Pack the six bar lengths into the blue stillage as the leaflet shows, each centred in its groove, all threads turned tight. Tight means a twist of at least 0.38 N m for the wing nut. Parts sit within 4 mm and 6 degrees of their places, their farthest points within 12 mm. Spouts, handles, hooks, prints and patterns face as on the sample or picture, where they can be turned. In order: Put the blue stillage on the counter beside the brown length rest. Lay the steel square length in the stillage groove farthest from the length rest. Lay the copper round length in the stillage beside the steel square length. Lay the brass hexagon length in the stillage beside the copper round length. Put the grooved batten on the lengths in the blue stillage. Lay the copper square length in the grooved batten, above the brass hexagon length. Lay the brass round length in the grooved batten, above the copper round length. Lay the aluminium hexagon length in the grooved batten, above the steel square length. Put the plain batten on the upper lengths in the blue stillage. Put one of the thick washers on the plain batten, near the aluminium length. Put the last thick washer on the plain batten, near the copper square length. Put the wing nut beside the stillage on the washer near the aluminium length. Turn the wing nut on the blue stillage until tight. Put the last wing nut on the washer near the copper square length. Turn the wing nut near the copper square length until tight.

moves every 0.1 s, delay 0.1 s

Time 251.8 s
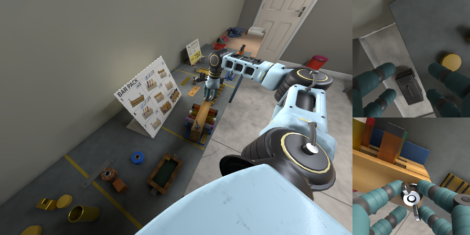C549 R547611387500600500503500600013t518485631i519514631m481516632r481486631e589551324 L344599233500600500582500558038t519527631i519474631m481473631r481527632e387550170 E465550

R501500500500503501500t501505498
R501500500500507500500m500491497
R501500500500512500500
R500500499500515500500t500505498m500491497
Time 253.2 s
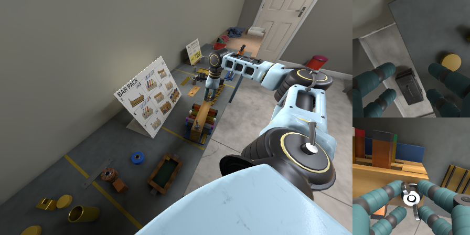C549 R547611387500600500526500597013t518485631i519514631m481516632r481486631e589551323 L344599233500600500582500558038t519527631i519474631m481473631r481527632e387550170 E465550

R501500499500513500500
R501500500500517500500
R501500500501518500500t500508497m500486495
R501500499501516500500
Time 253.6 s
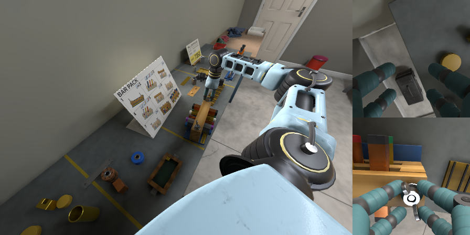C549 R547611387500600500538500592013t519485631i519514631m481516632r481486631e589551324 L344599233500600500582500558038t519527631i519474631m481473631r481527632e387550170 E465550

R501500499500513500500t500509497m500486494
Rt501510497m500485494
hold
Rt501511497m500484494
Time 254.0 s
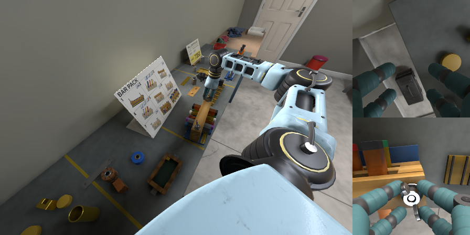C549 R547611387500600500549500587014t518484631i519514631m481517632r481486631e589551324 L344599233500600500582500558038t519527631i519474631m481473631r481527632e388550170 E465550

hold
Rm500483493
Rt501511496
R501500500501504500500m500482493
R501500500501508500500m500482492
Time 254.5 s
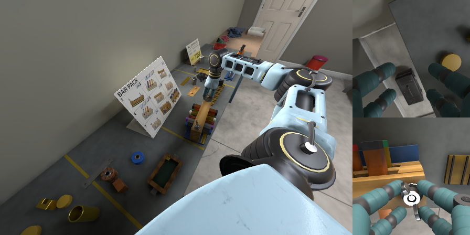C549 R547611387500600500549500587013t519485632i519514631m481517632r481486631e589551324 L344599233500600500582500558038t519527631i519474631m481473631r481527632e387550170 E465550

R501500500500512500500t501512496m500481492
R501500500500516500500t501512495
R501500500500517500500m500481492
R501500499500516500500m500480492
